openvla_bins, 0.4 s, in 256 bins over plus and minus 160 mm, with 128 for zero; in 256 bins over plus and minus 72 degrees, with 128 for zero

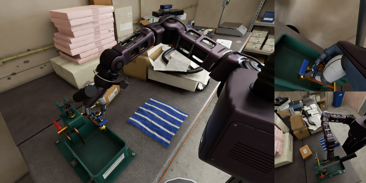R -143 84 486, 4 79 62, -81 39 -43, 16, tips 14 25 104, 18 54 105, 4 55 105, -10 49 103, -23 51 92. Camera 571, -4 -79 -62

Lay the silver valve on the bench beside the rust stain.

127 125 127 125 85 95 4 128 128 128 128 128 128 128 128 128 128 128 128 128 128 128
